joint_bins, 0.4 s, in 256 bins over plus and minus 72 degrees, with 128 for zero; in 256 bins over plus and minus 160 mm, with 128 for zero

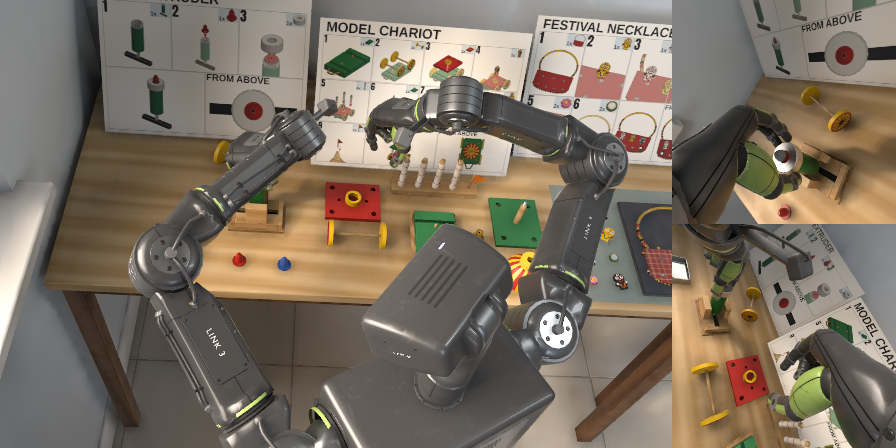R joints 113 53 -75 112 -91 90 -134, 446 -183 204, 0 1 -100, 97 26 0, 20, tips 15 22 124, 15 71 125, 6 43 74, -10 40 66, -21 39 60. L joints 114 11 -97 82 77 -94 93, 548 18 128, 0 -1 -100, -91 -41 1, 41, tips 14 -18 125, 24 -74 125, 6 -73 125, -10 -43 56, -22 -42 51. Torso joints 222. Base. Camera -202 369 1132, 48 -35 -81, -49 -87 9

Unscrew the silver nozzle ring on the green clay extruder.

128 128 128 128 128 128 128 53 128 128 128 128 128 128 128 128 128 128 128 128 128 128 128 119 149 139 139 135 164 55 108 129 128 128 128 128 128 128 127 129 128 129 132 129 129 132 127 128 128 128
